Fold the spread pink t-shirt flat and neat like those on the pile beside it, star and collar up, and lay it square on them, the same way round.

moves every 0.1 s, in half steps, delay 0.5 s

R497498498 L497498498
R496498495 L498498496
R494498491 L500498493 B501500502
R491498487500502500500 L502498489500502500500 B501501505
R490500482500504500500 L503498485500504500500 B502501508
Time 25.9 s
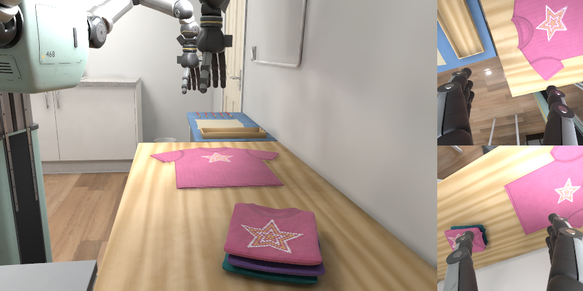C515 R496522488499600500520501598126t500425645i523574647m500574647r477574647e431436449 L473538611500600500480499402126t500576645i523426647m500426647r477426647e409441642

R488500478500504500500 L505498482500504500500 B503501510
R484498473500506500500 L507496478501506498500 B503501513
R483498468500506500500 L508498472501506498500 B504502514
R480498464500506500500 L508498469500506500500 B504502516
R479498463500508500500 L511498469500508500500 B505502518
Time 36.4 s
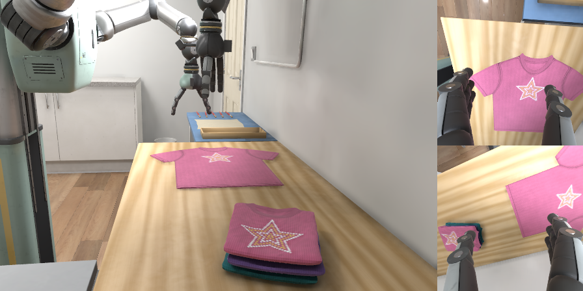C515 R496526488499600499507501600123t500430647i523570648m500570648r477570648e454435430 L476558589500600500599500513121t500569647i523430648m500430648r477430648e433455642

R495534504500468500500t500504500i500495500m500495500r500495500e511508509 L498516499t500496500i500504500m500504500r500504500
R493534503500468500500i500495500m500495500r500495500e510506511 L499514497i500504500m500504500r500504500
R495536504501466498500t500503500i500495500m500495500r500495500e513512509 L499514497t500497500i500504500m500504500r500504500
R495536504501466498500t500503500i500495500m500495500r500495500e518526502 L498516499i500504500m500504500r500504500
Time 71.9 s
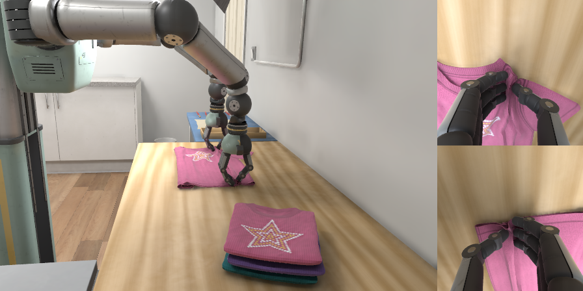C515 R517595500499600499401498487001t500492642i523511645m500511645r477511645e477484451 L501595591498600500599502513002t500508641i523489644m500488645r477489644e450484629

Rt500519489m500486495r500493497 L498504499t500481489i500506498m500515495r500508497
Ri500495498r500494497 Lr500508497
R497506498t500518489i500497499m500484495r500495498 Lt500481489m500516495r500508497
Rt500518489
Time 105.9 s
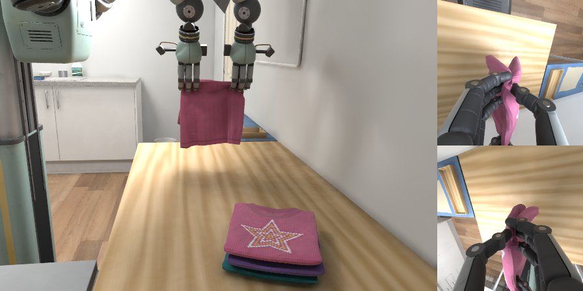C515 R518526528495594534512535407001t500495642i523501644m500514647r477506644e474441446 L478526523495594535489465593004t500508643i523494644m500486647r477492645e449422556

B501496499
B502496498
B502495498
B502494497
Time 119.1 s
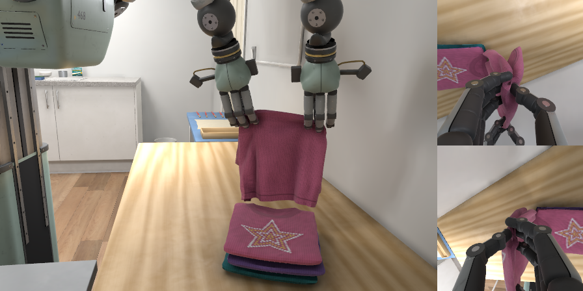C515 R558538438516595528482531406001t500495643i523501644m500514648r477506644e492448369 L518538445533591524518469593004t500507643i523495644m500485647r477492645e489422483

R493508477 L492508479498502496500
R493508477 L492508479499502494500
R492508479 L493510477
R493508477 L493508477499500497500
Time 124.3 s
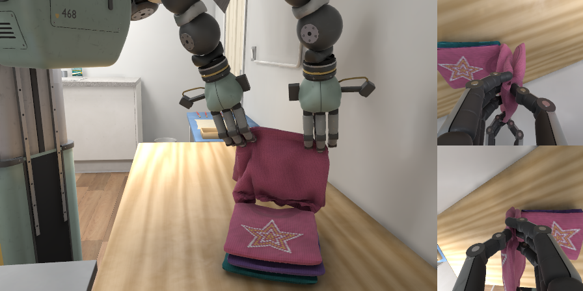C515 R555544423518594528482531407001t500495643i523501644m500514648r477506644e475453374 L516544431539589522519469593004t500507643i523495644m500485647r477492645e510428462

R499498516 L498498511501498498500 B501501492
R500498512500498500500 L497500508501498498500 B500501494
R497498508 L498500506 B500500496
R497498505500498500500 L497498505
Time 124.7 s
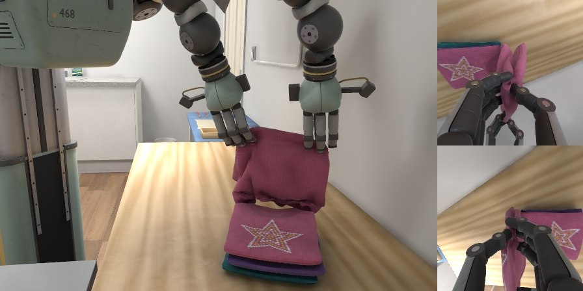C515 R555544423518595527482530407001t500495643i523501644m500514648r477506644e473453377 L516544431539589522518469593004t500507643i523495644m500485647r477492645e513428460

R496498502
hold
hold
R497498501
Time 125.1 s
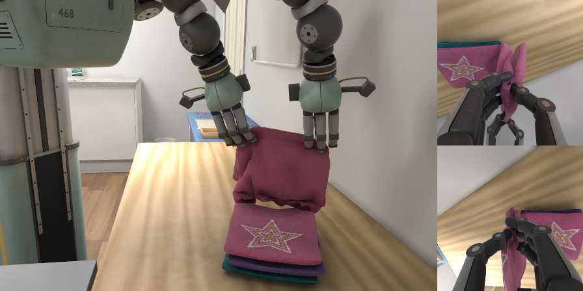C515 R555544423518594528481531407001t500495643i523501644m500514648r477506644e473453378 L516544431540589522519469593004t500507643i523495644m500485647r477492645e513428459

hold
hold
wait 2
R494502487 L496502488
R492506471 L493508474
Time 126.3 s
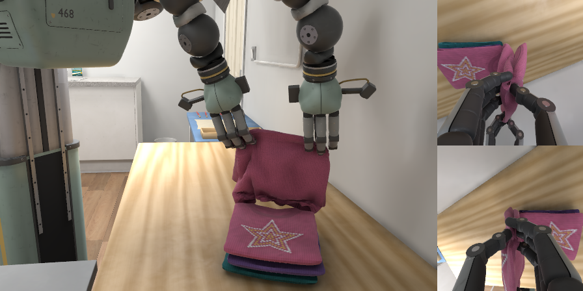C515 R555545419518594528482531407001t500495643i523501644m500514648r477506644e472454374 L515545427540589522519469593004t500507643i523495644m500485647r477492645e512430455

R491516470 L492516471
R491516470 L492516471
R492518471 L492518471
R492518471 L494518472
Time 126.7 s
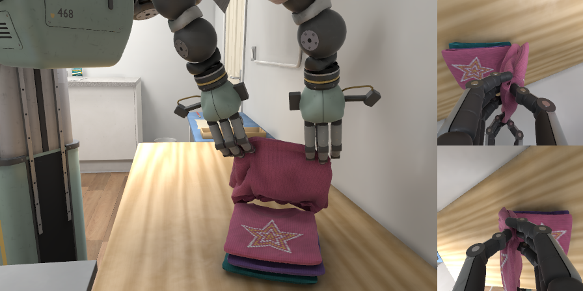C515 R554548412518594528482531407001t500495643i523501644m500514648r477506644e471455370 L514548420539589522518469593004t500507643i523495644m500485647r477492645e509433450

R492516471 L494516472e484516478
R492516471 L492518471
R493520474 L493520474
R493524477 L495522478
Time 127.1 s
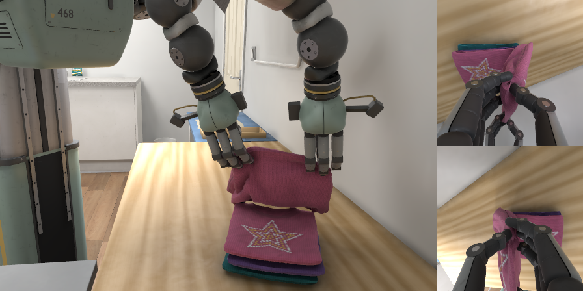C515 R552552405518594528482531407001t500495643i523501644m500514648r477506644e469457366 L513552413539589522518469593004t500507643i523495644m500485647r477492645e507438445

R494526480 L496526481
R494524480 L496526481
R494526480 L494526480
R494526480 L494524480
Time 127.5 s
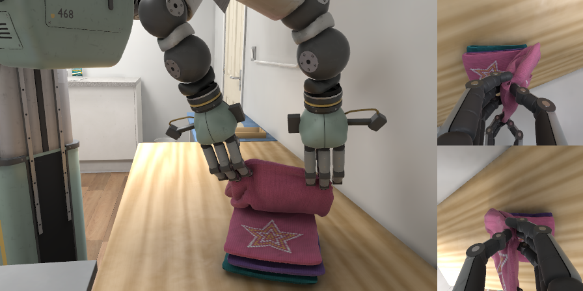C515 R551556399518594528482531407001t500495643i523501644m500514648r477506644e468459363 L511556407539589522518469593004t500507643i523495644m500485647r477492645e503442440

R494526480 L494526480
R494524480 L494524480
R494522484 L494522484e493538488
R496520488 L497520491e500536496
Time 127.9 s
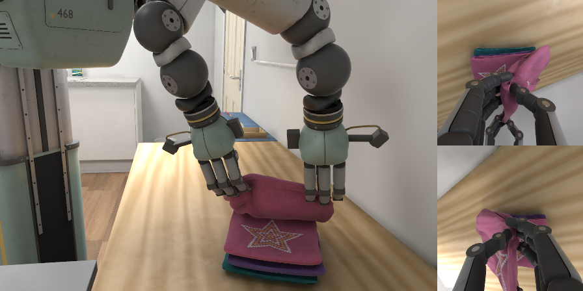C515 R550563393518594528482531407001t500495643i523501644m500514648r477506644e467463361 L511563401539589522518469593004t500507643i523495644m500485647r477492645e500448436

R497518491 L497520493
R495520492 L497520491
R497516491 L497518491
R494518491 L495518492e498532496
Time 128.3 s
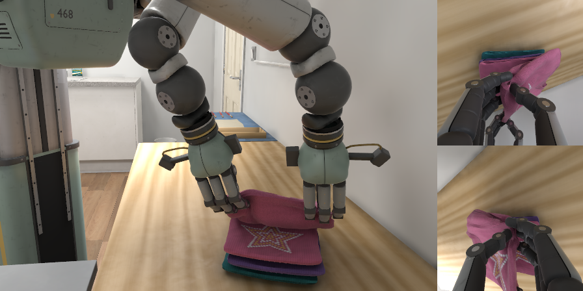C515 R549568389518594528482531407001t500495643i523501644m500514648r477506644e467466360 L510568396539589522518469593004t500507643i523495644m500485647r477492645e498455432

R495518492 L497518491e498536496
R495518492 L498518492e493530496
R498510496 L498510496e496518500
hold
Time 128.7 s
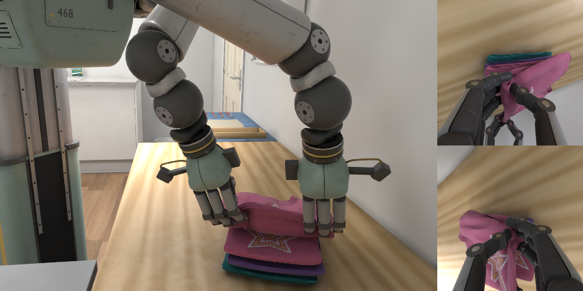C515 R549573386518594528482531407001t500495643i523501644m500514648r477506644e467469360 L509573394539589522518469593004t500507643i523495644m500485647r477492645e496460431

hold
R496498502
hold
hold
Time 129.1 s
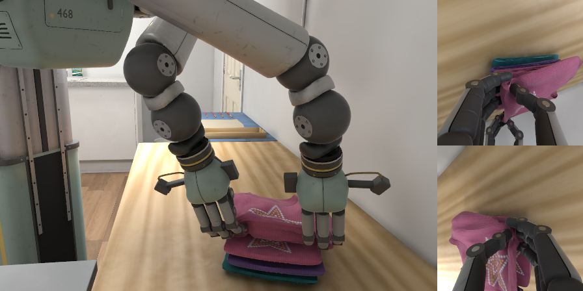C515 R548577385518594528482531407001t500495643i523501644m500514648r477506644e466472361 L509577392539589522518469593004t500507643i523495644m500485647r477492645e495465430

R497502501 L497502501
R496506500 L496506500
R494508498499500502500 L496508500
R495508497 L497508498t500489495e499518502
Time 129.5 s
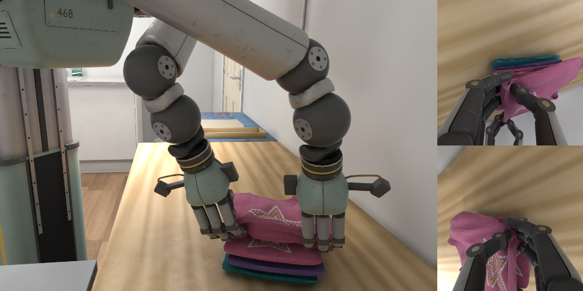C515 R548577384518594528482531407001t500495643i523501644m500514648r477506644e466472361 L509577392539589522518469593004t500507643i523495644m500485647r477492645e495465430

R496508500 L497508498m500511496e501522503
R496508500 L496510500e499518502
R496506500r500498500 L497510501499500502500e502516501
Le502510501
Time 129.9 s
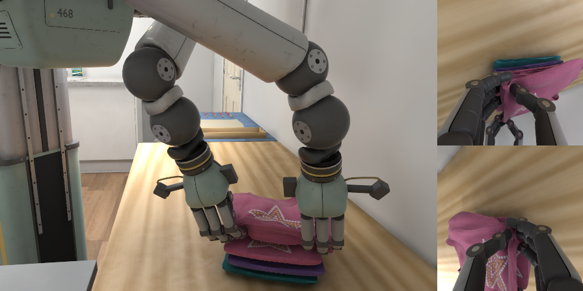C515 R548578384518594528482531407001t500495643i523501644m500514648r477506644e466473361 L508578392539589522518469593004t500507643i523495644m500485647r477492645e495467430

hold
Rt500511495r500498499
hold
Rt500510495 Lt500490495
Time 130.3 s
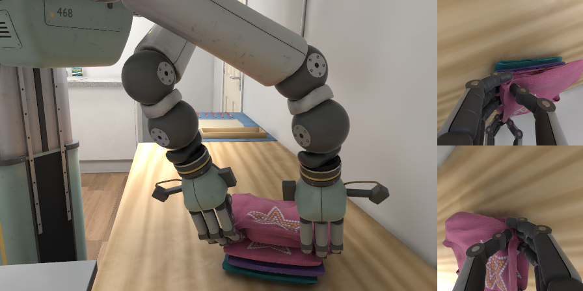C515 R547579383518594528482531407001t500495643i523501644m500514648r477506644e466474361 L508579391539589522518469593004t500507643i523495644m500485647r477492645e495469430

R499502502t500504497i500504501m500491496r500502500 L499506502t500495497i500498500m500508497r500501499
R499504502498498499500t500498501i500507503m500494498r500504502 L497508501t500502501i500495502m500505499r500498501
R498502499t500489502i500512503m500500499r500508502 L497506498t500510502i500489502m500499499r500493501
R498500496t500492502i500507502m500497499r500505502 L497504498t500508503i500492503m500501500r500496501
R496498495t500489502i500507501m500501499r500506501 L498502496t500511502i500491502m500496500r500493501
R496496495497500501500i500503500m500500499r500504501 L499500497i500497501m500497501r500498501
R497496498t500490501i500505500m500504500r500509502 L498500499497498501500t500511501i500496500m500492501r500495500e503510502
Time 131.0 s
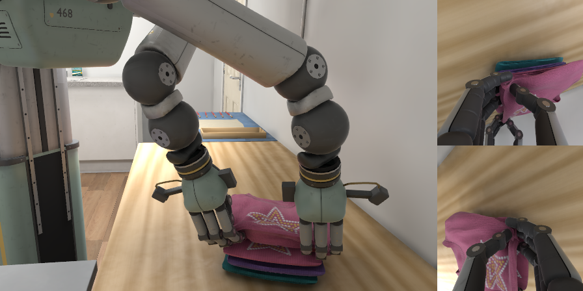C515 R548579383517594528482531407002t500495643i523503644m500514648r477506644e466474361 L508579391539589522518469593004t500508643i523494644m500485647r477491646e495470430

R497496498t500497500i500502500m500502500 L498498499t500507501i500499500m500494501r500499500e506510506
R498496496t500497500i500505500m500505500r500511501 L498498499497500501500t500509501i500496500m500490501r500496500e503508502
R496498495498500499500t500500499i500503500m500503500r500509501 L499498497t500505500i500498500m500491501r500498500e500508500
R496498495t500497500i500506500m500506500r500512501 L499496497t500508500i500495500r500495500
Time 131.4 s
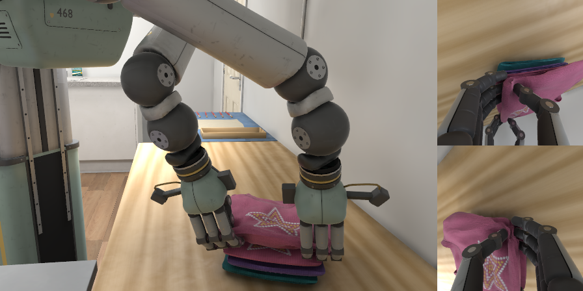C515 R547579382517595527483530406010t500485645i523513647m500513646r477511645e466473361 L507579389539590522518469593012t500516645i523484647m500486646r477484647e494470430

R496496495t500499500i500502500m500503500r500502500 L498496496t500504500i500497500m500499500r500497500
R498494496497500501500t500496500i500505500m500505500r500501500 L498496496497500501500t500506500i500495500m500498500r500494500
R497494498t500497500i500502500m500502500r500498500 L498496496r500496500
R497494498t500494500i500505500m500505500r500502500 L499496497t500506499i500494500m500495500r500494500
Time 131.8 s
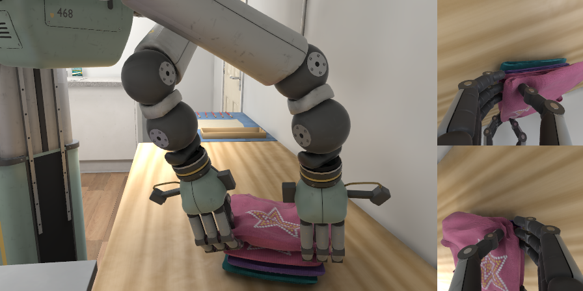C515 R547579381517595526483529406019t500480645i523517647m500517646r477518646e466473360 L507579388538590520518471594028t500525645i523481647m500479647r477481647e494471430

R496494495t500498500i500502500m500502500r500500499 L499494497497500501500t500500499i500497500m500497500r500497500
R496488495497502501500t500496500i500504500m500504500r500504500 L497486498496500500500t500501500i500495500m500495500r500495500
R497480498494500501500t500498500i500502500m500501500r500501500 L497478498494500501500t500499500
R497476501492500502500t500495500i500505500m500504500r500505500 L498478499494500501500t500503500i500494499m500494499r500494499
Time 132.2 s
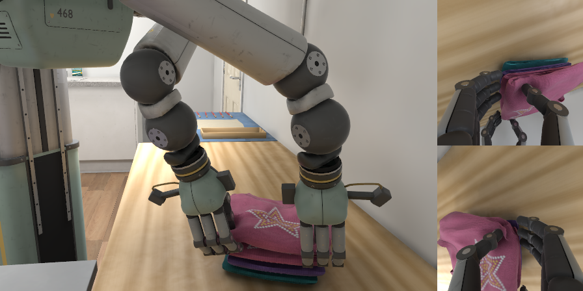C515 R547578379517595525483528406026t500477645i523521647m500522646r477524647e466472360 L507579387538590520518472594037t500531645i523476647m500475647r477476647e494471430

R498476499492500502500t500498500i500502500m500502500r500501500 L500478500494500501500t500501500i500498499m500498499r500498499
R497476498494500501500t500496500i500504500m500505500r500504500 L498478499493500500500t500504500i500495500m500496500r500496500
R496476500494500501500t500498500i500501500m500502500r500502500 L498476499493500500500t500502500i500498500m500498500r500498500
R498468506494500501500t500495500i500504500m500504500r500505500 L498468506494500501500t500505500i500495500m500495500r500495500
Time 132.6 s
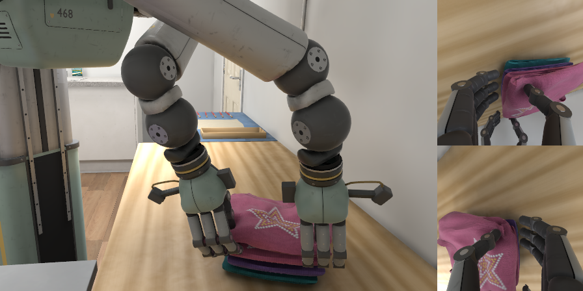C515 R546576378517596523482526405035t500473645i523525647m500526646r477526647e466470359 L507576385538591517518474595045t500533645i523471647m500470647r477470647e496469431

R499462516494500501500t500498500i500501500m500501500r500502500 L500460514496500502500t500502500i500498500m500498500r500498500
R500458519t500496500i500504500m500504500r500504500 L501458520494500501500t500505500i500495500m500496500r500495500e523464520
R500458519496500500500t500499500i500502500m500502500r500501500e506480509 L500458519t500502500i500498500m500498500r500498500e514456519
R500458519494500501500t500495500i500505500m500505500r500504500 L501460517496500500500t500505500i500495500m500495500r500495500e512458515
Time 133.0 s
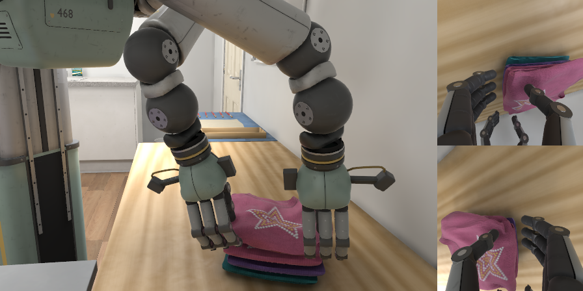C515 R546572377516597519482521404041t500470645i523529647m500529646r477528647e466465359 L507572385537592513518479596051t500535645i523467647m500467646r477467647e499465433

R496462517496500502500t500498500i500502500m500501500r500501500 L499462516496500502500t500502500i500498500m500498500r500498500e513462518
R501454517496500500500t500495500i500504500m500504500r500505500 L502456515496500502500t500505500i500496500m500496500r500496500e513456520
R498464518494500501500t500493500i500507500m500507500r500507500 L501464517497500501500t500505500i500495500m500495500r500495500e508460517
R498476511t500490500i500510500m500510500r500510500 L500476512e503476509
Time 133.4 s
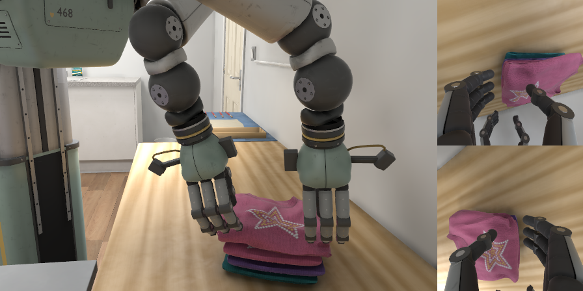C515 R547564379515598515482518403047t500467645i523531647m500532646r477532647e466458360 L507564387537593510519483597058t500539645i523463647m500463646r477463647e504457437

Le502494504
Li500499500
hold
hold
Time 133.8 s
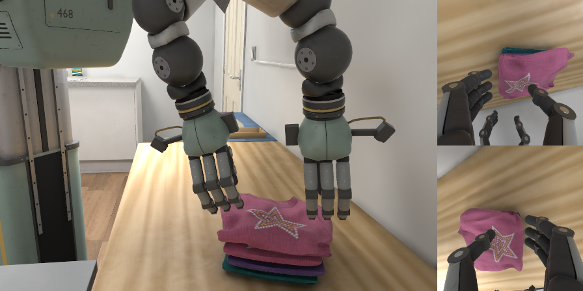C515 R547555383515598512482514403054t500463645i523535647m500535646r477535647e467453362 L507556390536593507519485597065t500542645i523459647m500459646r477459647e506447441

R498498503
hold
L496500502
hold
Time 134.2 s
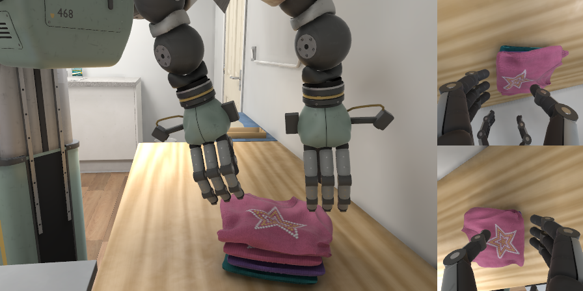C515 R547554383515598511481513403071t500455645i523544647m500544646r477543647e467453362 L507554391536593507519486597071t500545645i523456647m500456646r477456647e507446442

hold
L498498506497498501500t500499500m500501500
L501502524489498502500i500501500r500501500
L504504543481498507500t500498500i500502500m500502500r500502500
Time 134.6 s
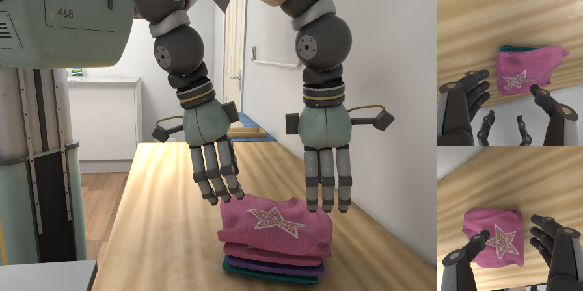C515 R547554383515598511481513403072t500455645i523544647m500544646r477544647e467453362 L507554391536593507519486597072t500545645i523456647m500456646r477456647e506446442

L503504552477496509500t500498500i500501500m500501500r500501500
L503506552476496508500t500493500i500503500m500503500r500503500
L501506550477496507500t500498500i500503500m500503500r500503500e549498579
L502506549479496508500t500497500
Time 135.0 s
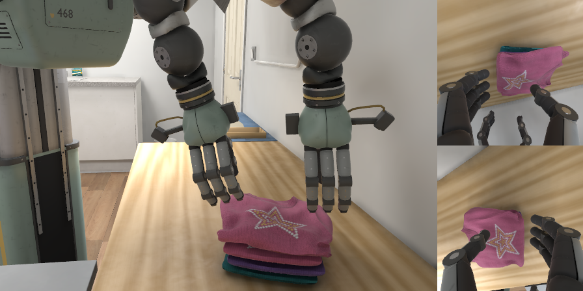C515 R547554383515598511481513403072t500455645i523544647m500544646r477544647e467453362 L507554392535593505518487598071t500545645i523456647m500456646r477456647e509446444

L500506548479496508500t500492499i500505500m500505500r500505500
L501508550479496508500t500498500i500503500m500503500r500503500
L501506550477496509500t500498500
L501506550477496509500t500495500i500504500m500504500r500504500
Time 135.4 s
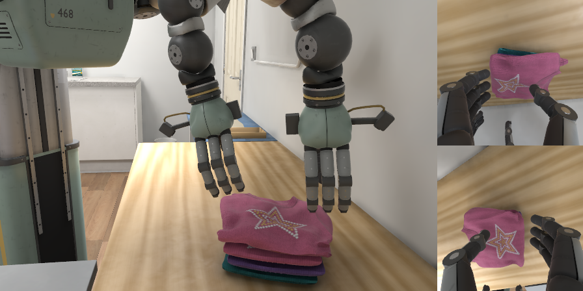C515 R547554384514598511481513403072t500455645i523544647m500544646r477544647e467453362 L508556402530595490516505599066t500542645i523458647m500458646r477458647e521446461

L501508550477496507500t500500501i500501500m500501500r500501500
L500508548477496507500t500496500i500502500m500502500r500502500e515530617
L500508548477496509500t500501500
L500508545477496509500t500497500e498552637
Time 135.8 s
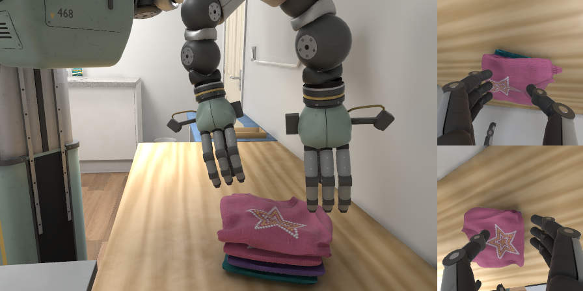C515 R547554383515598511481513403072t500455645i523544647m500544646r477544647e467453362 L509557412525594476512522597058t500538645i523462647m500462646r477462647e530448481

L500514538480496506500t500493499i500504500m500504500r500504500e485570631
L501520532482498505500t500499500i500503500m500503500r500503500e473572616
R496496502 L497498501500500500500t500498500i500502500m500502500r500502500
L496500507500500500500t500496499i500503499m500503499r500503499
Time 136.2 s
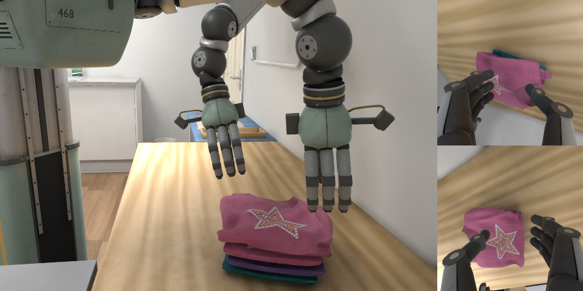C515 R547554384514598511481513403072t500455645i523544647m500544646r477544647e467453362 L509559422520589460507539592054t500536645i523464647m500464647r477464647e534455506

Lt500493498i500505499m500504499r500505499
Lt500493499m500504500
R496498502 Lt500496499i500504500m500504500r500504500
Lt500504502i500500501m500500501r500500501
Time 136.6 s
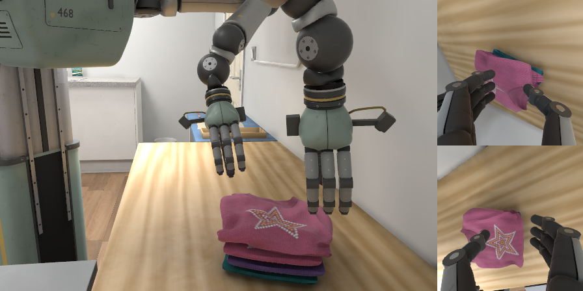C515 R547554383515598511481513403072t500455645i523544647m500544646r477544647e467453362 L509560427518586453503547588048t500532645i523467647m500467647r477466647e533461519

L497498493506502499500
L496496483509502497500t500505501
L495494475512502496500
L496494473512502496500
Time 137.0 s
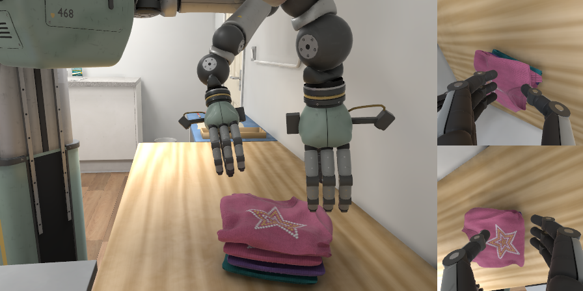C515 R547553384514598511481513403072t500455645i523544647m500544646r477544647e467453362 L509561427518586453504547588038t500527643i523471646m500470646r477471646e533461519

L497494472512502496500
L496496476513502494500
L495496485
hold
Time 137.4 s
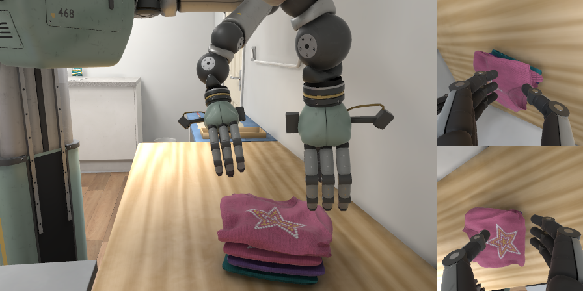C515 R547553384514598510481513403072t500455645i523544647m500544646r477544647e467453363 L509560425519589457506542590043t500531645i523470647m500470647r477470647e534458510

hold
hold
hold
L498498499
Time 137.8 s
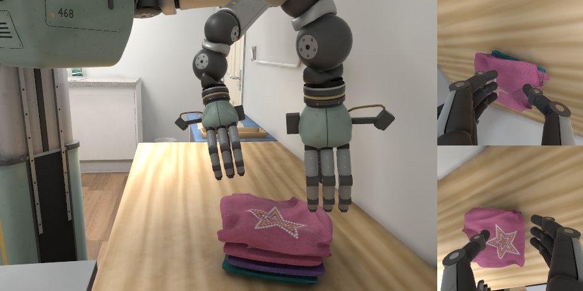C515 R547554384514598511481513403072t500455645i523544647m500544646r477544647e467453363 L509560420521591464508535593043t500532645i523470647m500470647r477470647e534455497

hold
L498498496
L498498496
hold
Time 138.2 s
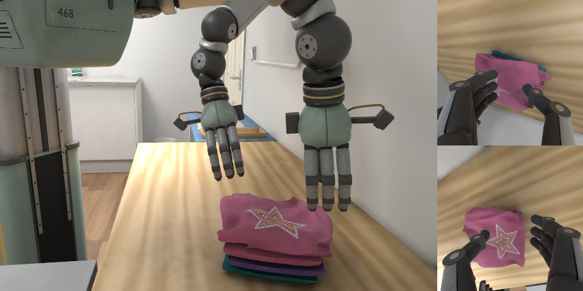C515 R547553384514598510481513403072t500455645i523544647m500544646r477544647e467453362 L509560420521591464508535593044t500532645i523470647m500470647r477470647e534455497

hold
R465492480498504499500 L493496493506500499500
R435486461497508498500i500499500 L489494488508498498500
R423482450495510497500 L486494484508498498500
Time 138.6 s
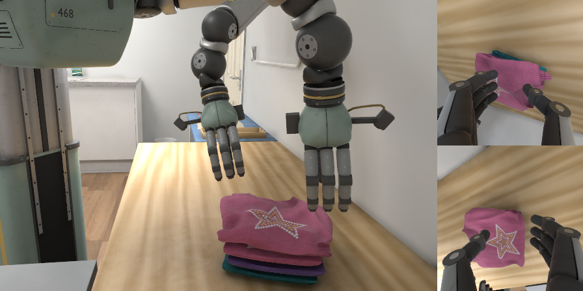C515 R547553384514598510481513403072t500455645i523544647m500544646r477544647e467453362 L509559419521591464508535593044t500532645i523470647m500470647r477470647e534455497

R421482452495510497500i500500499 L486494484508498498500
R424482456495510497500t500501500i500499500m500499500r500499500 L487494487510500499500
R427484458497508498500t500500499r500499500 L489494488510500499500
R428484456496508500500t500501500 L490494489508498498500
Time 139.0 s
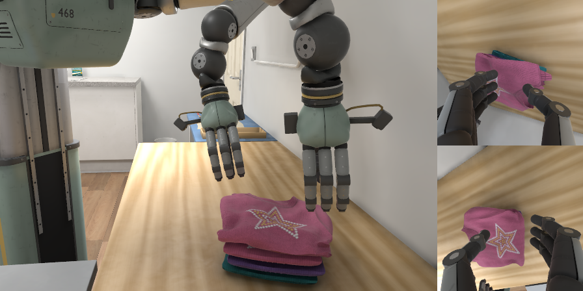C515 R541552380515598508479512403072t500455645i523544647m500544646r477544647e462450354 L508559419522592467508532594044t500532645i523470647m500470647r477470647e533454492

R427484455494510498500t500501500m500499500 L489494488508498498500e486488455
R427484455494510498500 L489494488508498498500
R425482454496510500500 L490494486508500498500
R425484457497510498500i500499500m500499500r500499500 L489494488510500499500
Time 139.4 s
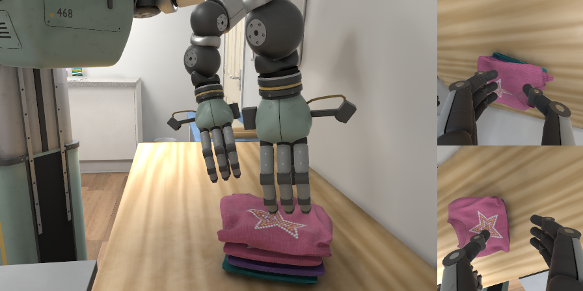C515 R524549370519598504472509404071t500455645i523543647m500544646r477543647e449444340 L506558415522594473508525596044t500532645i523470647m500470647r477470647e531452483

R427484458495510497500t500501500 L489494488510498499500
R427484455494510498500t500504500i500498500m500498500r500498500e434488470 L489496488508498498500
R428484456496508500500t500501500i500499500m500499500 L489496488508498498500
R427482458496510500500r500499500e423512468 L490494489508500498500
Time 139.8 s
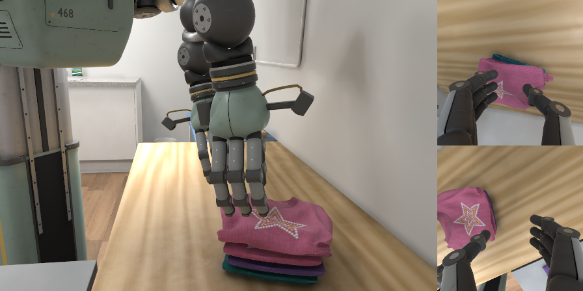C515 R511546361520598499466506406070t500456645i523543647m500543646r477543647e435441330 L504557413524595479507520598044t500532645i523470647m500470647r477470647e528450474

R427484458494510498500m500499500e418518469 L490494489508500498500
R427484458494510498500 L490494489508498498500
R430484460494510498500 L490496489507498500500
R457490477 L495496497504500500500
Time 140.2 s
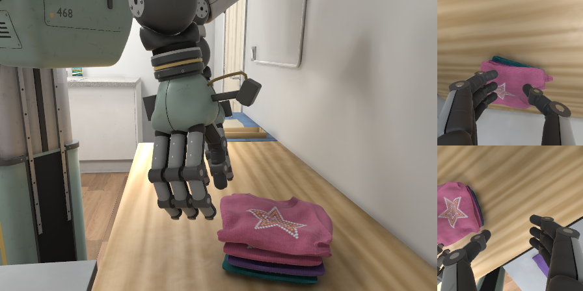C515 R495542351522597494459503409067t500457645i523542647m500542646r477542647e419438322 L502557410525596486506513599044t500532645i523470647m500470647r477470647e525449466

hold
L502500504500500500500
R502498504
hold
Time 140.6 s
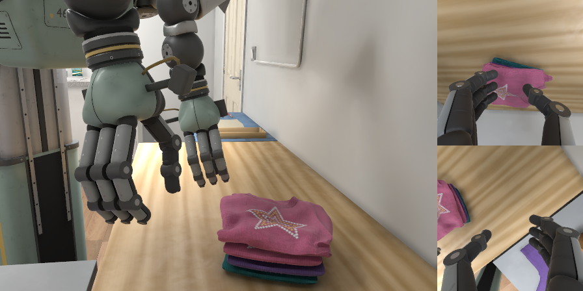C515 R477539340523597488452501412066t500457645i523542647m500541646r477542647e400442317 L500556407526596493505506600044t500532645i523470647m500470647r477470647e521448460

R496498500 L496498500
R494498498500502500500 L495496497500502500500 B499499502
R493498496 L498498496 B498499505
R492496495500504500500 L500498493500502500500 B498499508
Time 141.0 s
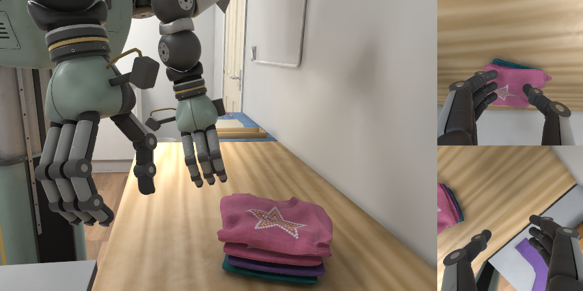C515 R476538339523597487451500413066t500457645i523542647m500541646r477542647e399442316 L500556407526596494505505600044t500532645i523470647m500470647r477470647e521448459

R489496495500504500500 L499498490500504500500 B497498510
R489498495500504500500 L499498487498506499500 B496497512
R485500490500506500500 L498498485498506499500 B496497514
R483498486500506500500 L496498483500506500500 B496497516
